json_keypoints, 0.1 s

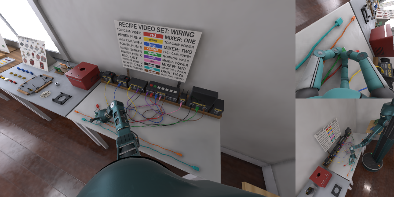R 639 202 24, 62 58 -53, 79 -45 42, 9, tips 0 -17 152, -3 -2 144, -15 9 151. Base. Head -18 50. Camera 104 -24 734, 61 -20 -76, -30 -95 0
{"arm": {"points": [565.0, 131.8, 86.8, 627.7, 208.5, 17.5, 650.6, 195.3, 29.8], "thumb": [0.0, -17.2, 151.8], "index": [-3.1, -1.8, 143.5], "middle": [-15.5, 8.9, 151.3]}, "base": [0.0, 0.0, 0.000], "head": [-0.308, 0.869]}

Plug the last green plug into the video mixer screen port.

{"arm": {"points": [564.1, 131.4, 100.8, 630.4, 206.2, 33.5, 646.1, 197.1, 41.9], "thumb": [0.0, 0.8, 142.3], "index": [-9.6, -5.3, 138.5], "middle": [6.0, -3.6, 137.7]}}
